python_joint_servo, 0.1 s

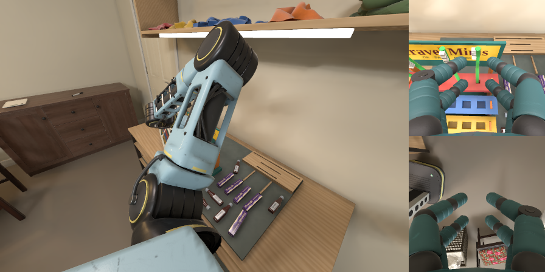R joints 20 115 -20 97 113 -89 72, 364 -527 316, 1 -2 -100, 28 -96 2, 24, tips 19 -20 131, 19 20 131, -19 20 131, -19 -20 131. L joints 142 21 90 124 -74 -82 -44, 251 627 307, 78 31 -55, 36 -93 -1, 25, tips 18 21 131, 19 -21 131, -19 -21 131, -19 21 131. Torso joints 708. Base. Head 70 34. Camera 82 83 647, 28 78 -56, 94 -34 0
right.servo_j([0.356, 2.013, -0.342, 1.697, 1.968, -1.551, 1.263])
right.gripper.move(0.024)
right.move_thumb(0.019, -0.020, 0.131)
right.move_index(0.019, 0.020, 0.131)
right.move_middle(-0.019, 0.020, 0.131)
right.move_ring(-0.019, -0.020, 0.131)
left.servo_j([2.477, 0.363, 1.568, 2.162, -1.287, -1.433, -0.767])
left.gripper.move(0.025)
left.move_thumb(0.018, 0.021, 0.131)
left.move_index(0.019, -0.021, 0.131)
left.move_middle(-0.019, -0.021, 0.131)
left.move_ring(-0.019, 0.021, 0.131)
torso.move(0.708)
base.move(0.000, 0.000, 0.000)
head.move(1.225, 0.595)

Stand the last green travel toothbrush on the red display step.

right.servo_j([0.359, 2.013, -0.344, 1.697, 1.970, -1.551, 1.263])
right.move_ring(-0.019, -0.021, 0.131)
left.servo_j([2.388, 0.244, 1.516, 2.067, -1.461, -1.382, -0.504])
left.move_middle(-0.019, -0.022, 0.130)
